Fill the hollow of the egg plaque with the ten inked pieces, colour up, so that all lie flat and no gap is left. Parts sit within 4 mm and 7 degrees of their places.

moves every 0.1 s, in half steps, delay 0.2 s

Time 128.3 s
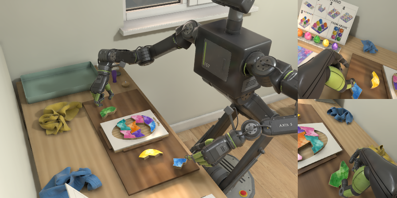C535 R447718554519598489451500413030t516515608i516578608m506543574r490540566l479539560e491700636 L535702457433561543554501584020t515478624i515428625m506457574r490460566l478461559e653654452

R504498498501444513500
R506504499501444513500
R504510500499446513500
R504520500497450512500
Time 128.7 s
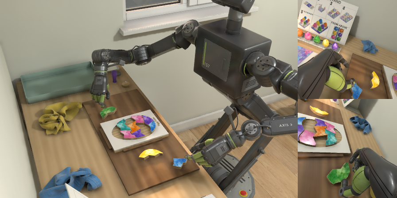C535 R447719554512599498490499401030t516515608i516578608m506543574r490540566l479539560e487697632 L535702457433561543554501584020t515478624i515428625m506457574r490460566l478461559e653654452

R503526502495454511500
R502522504497466508500
R503514502499480506500
hold
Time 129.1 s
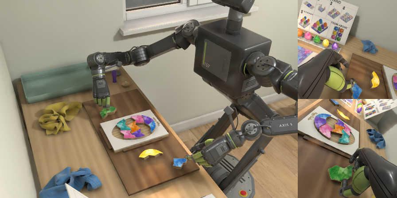C535 R447723554503600499527498404030t516515608i516578608m506543574r490540566l479539560e485696628 L535702457433561543554501584020t515478624i515428625m506457574r490460566l478461559e653654452

R502502501500498500500
R501498503
hold
hold
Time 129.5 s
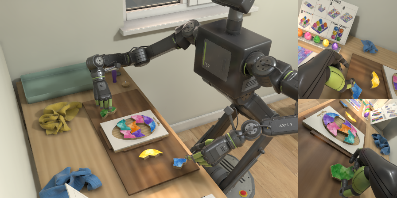C535 R448725554500600499536499407030t516515608i516578608m506543574r490540566l479539560e485697627 L535702457433561543554501584020t515478624i515428625m506457574r490460566l478461559e653654452

hold
R499504502
R498510503
R500518504499498502500
R500522504
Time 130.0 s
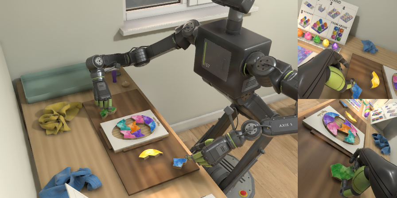C535 R447726554500600499536498407030t516515608i516578608m506543574r490540566l479539560e485697627 L535702457433561543554501584020t515478624i515428625m506457574r490460566l478461559e653654452

R501520503500500500500
R502514501
hold
hold
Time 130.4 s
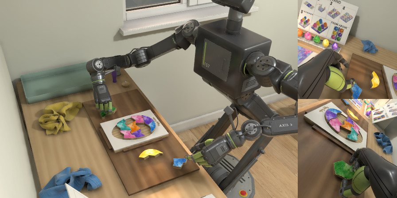C535 R447730554500600498537498407030t516515608i516578608m506543574r490540566l479539560e486698627 L535702457433561543554501584020t515478624i515428625m506457574r490460566l478461559e653654452

Rt501503499i501496500
Rt501504499
Ri501495500
Rt500505500i500495500
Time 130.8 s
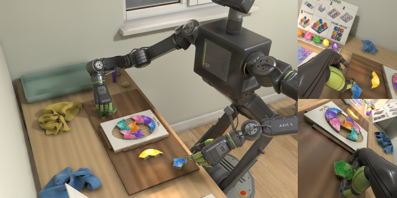C535 R447731554500600498537498407028t516517607i516576608m506543574r490540566l479539560e487698627 L535702457433561543554501584020t515478624i515428625m506457574r490460566l478461559e653654452

Rt500504500i500495500
Rt500499500i500499500
Rt500501499i501497498m500500499r500500499l500500499
Rt500503499i501496498m500500497r500500497l500500497
hold
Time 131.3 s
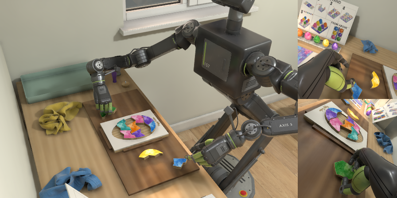C535 R447731554500600498537498407023t516520607i517572608m506543574r490540566l479539560e487698627 L535702457433561543554501584020t515478624i515428625m506457574r490460566l478461559e653654452

Rt500504499i500495499m500500497r500500497l501500497
Rm500500497r500500497
Rm500500497l501501498
Rm500500497r500500497l500500498
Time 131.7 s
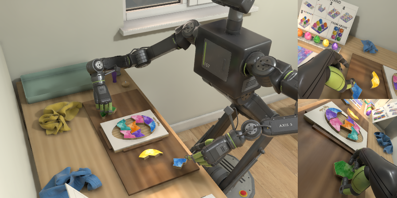C535 R447730554500600498537498407022t516520607i517571608m506543571r490540563l479540557e487698627 L535702457433561543554501584020t515478624i515428625m506457574r490460566l478461559e653654452

R500496500
R500478500m500500497r499501498l500501498
R502456501
R506438499500506500500
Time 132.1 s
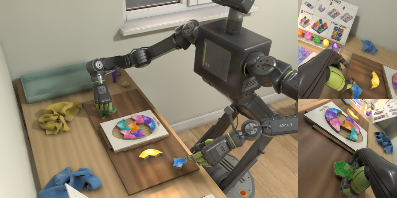C535 R447730554500600498537498407022t517520607i517571608m506543567r491540560l479540554e487698627 L535702457433561543554501584020t515478624i515428625m506457574r490460566l478461559e653654452

R513434491500516500500m500501499r500501499
R523450482500528500500
R535476475500540500500
R542494470500550500500
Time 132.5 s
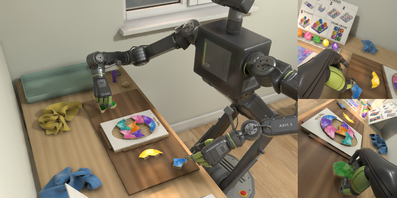C535 R448719553500600499532499405022t517520607i517571608m506544565r490541558l479541553e485695627 L535702457433561543554501584020t515478624i515428625m506457574r490460566l478461559e653654452

R547498466500554500500
R548498464500556500500
R548498464500556500500
R548498464500556500500
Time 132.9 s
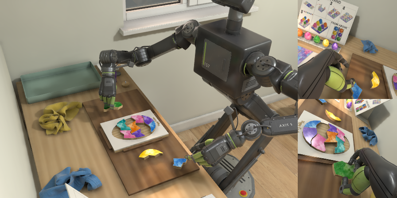C535 R457716547500600499498499400023t517520607i517572608m506544565r490542558l479541553e488699631 L535702457433561543554501584020t515478624i515428625m506457574r490460566l478461559e653654452

R548498464500556500500
R547496463500556500500
R547498463500556500500
R547498466500556500500
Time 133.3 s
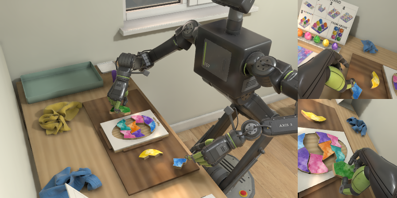C535 R467716539500600500457500410023t517520607i517572608m506544565r490542558l479541553e491704626 L535702457433561543554501584020t515478624i515428625m506457574r490460566l478461559e653654452

R547496466500556500500
R546496465500558500500
R545496467500556500500
R539498472499544502500e517506431
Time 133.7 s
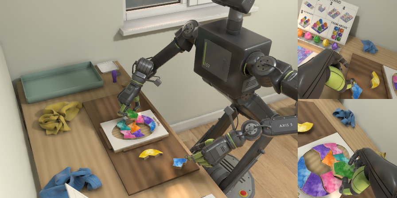C535 R477716531501600499424500434023t517520607i517572608m506544565r490542558l479541553e494710612 L535702457433561543554501584020t515478624i515428625m506457574r490460566l478461559e653654452

R532498475497532501500e463454465
R523504482498530499500e416400487
R519508488501534498500e418380480
R524516484501540498500e443384455
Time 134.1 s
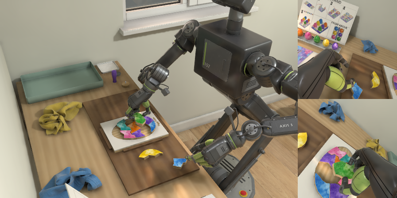C535 R486716524501600498407500463023t517520607i517572608m506544565r490542558l479541553e494708598 L535702457433561543554501584020t515478624i515428625m506457574r490460566l478461559e653654452

R529520480498540499500e466398441
R522516483498532499500e486434451
R514508492498520499500e499468468
Re501490487
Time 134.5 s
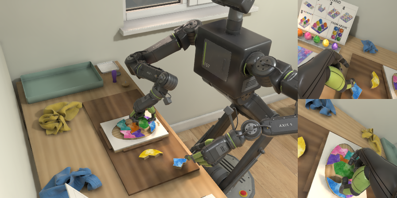C535 R492720519501600498401500489023t517520607i517572608m506544565r490542558l479541553e481684590 L535702457433561543554501584020t515478624i515428625m506457574r490460566l478461559e653654452

hold
hold
R500498500500500500500
hold
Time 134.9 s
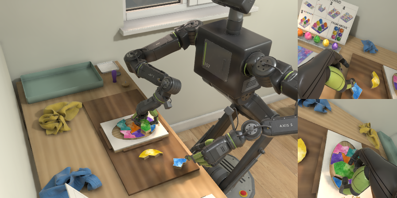C535 R494721518501600498400501498023t517520607i517572608m506544565r490542558l479541553e480680586 L535702457433561543554501584020t515478624i515428625m506457574r490460566l478461559e653654452

hold
R501498503497500501500
R502504504490500501500e492486509
R501508506485498502500
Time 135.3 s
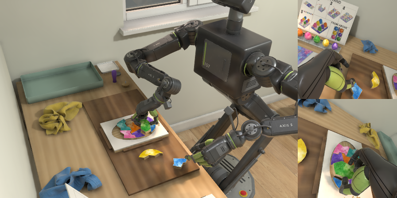C535 R494721518501600498400501498023t517520607i517572608m506544565r490542558l479541553e481680586 L535702457433561543554501584020t515478624i515428625m506457574r490460566l478461559e653654452

R501508506482498503500e491494522
R502510504483498501500
R502508501
R501510503
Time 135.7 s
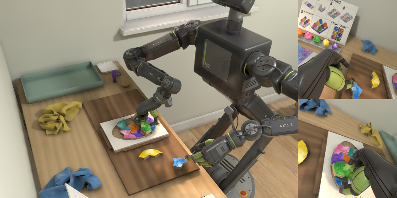C535 R494723518500599489400499498023t517520607i517572608m506544565r490542558l479541553e479679589 L535702457433561543554501584020t515478624i515428625m506457574r490460566l478461559e653654452

R501508503
R500508504
R500506504
R501504503t500502499i501497499
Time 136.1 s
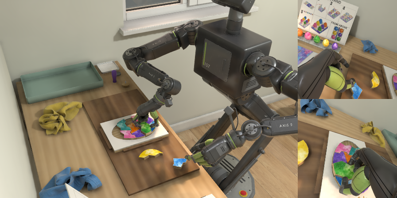C535 R494725518500599485400499497023t517520607i517572608m506544565r490542558l479541553e479680591 L535702457433561543554501584020t515478624i515428625m506457574r490460566l478461559e653654452

Rt500501500i500499500
Rt500498500i500502500
Rt499496500i499504500
Rt499494501i499507500m500500501r500500501l500500501
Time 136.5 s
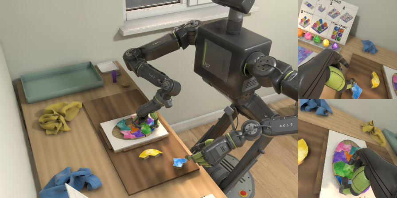C535 R494727518500599485400499497023t517520607i517572608m506544565r490542558l479541553e479681591 L535702457433561543554501584020t515478624i515428625m506457574r490460566l478461559e653654452

Rt499497500m500499505r500498503l500499503
Rt500499500m500500506r500498503l500499504
Rt499500500m500500506r500498503l500500503
Rt500501500i500500499m500500505r500500502l500500502
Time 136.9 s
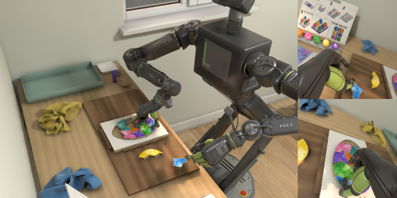C535 R494727518500599485400499497030t516515607i516578608m506544566r490541559l478541554e479681591 L535702457433561543554501584020t515478624i515428625m506457574r490460566l478461559e653654452

Rr500500502l500500502
Rr500500502
Rr500500502
Rt500499500
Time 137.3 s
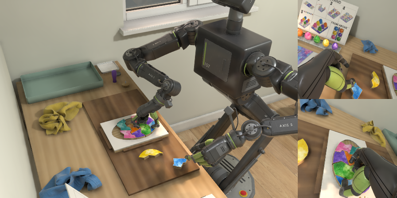C535 R494727518500599485400499497030t516516607i516578607m506544574r490539563l478540558e479681591 L535702457433561543554501584020t515478624i515428625m506457574r490460566l478461559e653654452

Rr500501502l501499501 Li500499500
Lt500505501i500493501
Lt499516502i499482502
Lt500527500i500473499
Lt500528498i500476497
Li501485497
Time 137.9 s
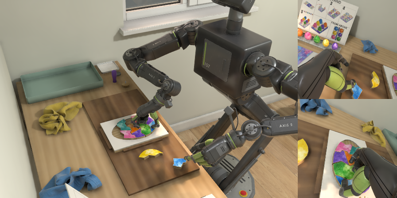C535 R494727518500599485400499497031t516515607i516578607m506544574r490540566l479539559e479681591 L535702457433561543554501584031t515484626i515419627m506457574r490460566l478461559e653654452

hold
hold
hold
hold
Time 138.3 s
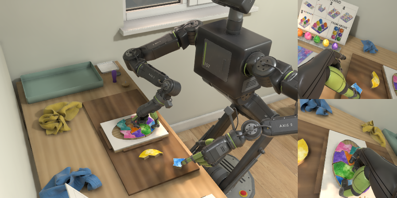C535 R494727518500599485400499497031t516515607i516578607m506544574r490540566l479539559e479681591 L535702457433561543554501584070t515511623i515396624m506457574r490460566l478461559e653654452

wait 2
R496450495e490454486 L498500503498498496500t500494501i499503501
R493398489e480394476 L495504508493494489500t500484501i499512501
R486360489496500500500e477346488 L489510514487488480500t500485498i500512501
R477354500493500500500e485330512 L484516521483484471500t500488493i500511496
R464394524487502499500e486386557 L480520528480480464500t500489487i500510489
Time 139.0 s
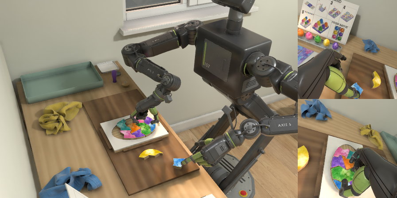C535 R493716517499599484400499497031t516515607i516578607m506544574r490540566l479539559e477670589 L534703457435565540553501585061t515505624i515402626m506457574r490460566l478461559e652655452

R450450549479502499500e484466594 L477522528479478458500t501490487i501511485e394556462
R441488572475502498500e482516626 L478526531481478455500t500495499i500504497m500500499
R435494582471500498500 L476520530481478455500t500499498i500501495m500499500
R436504594471500498500 L478532531484476454500t498500496i500501494
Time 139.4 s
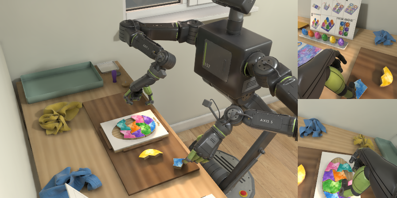C535 R486695520500597475400499498031t516515607i516578607m506544574r490540566l479539559e473647600 L531709461449583522540500592034t515487612i515419615m506457574r490460566l478461559e636665445

R440502604472502499500 L481538531485476455500t501500495
R444502611472502499500 L483544527489478458500
R452502618472502499500 L485550524491480461500t501500499e388520524
R461502622471502501500 L491540518495486471500e422504519
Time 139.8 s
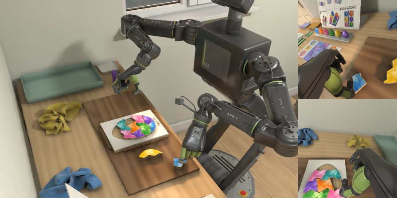C535 R472694539500589455400500499031t516515607i516578607m506544574r490540566l479539559e475653634 L527716467477597505524500597032t515485609i516421608m506456574r490460566l478461559e605673443

R470502620471502501500 L496524510496492483500e455496512
R481506618472502499500 L501510503498496492500
R487510607472502499500
R491516593474502500500
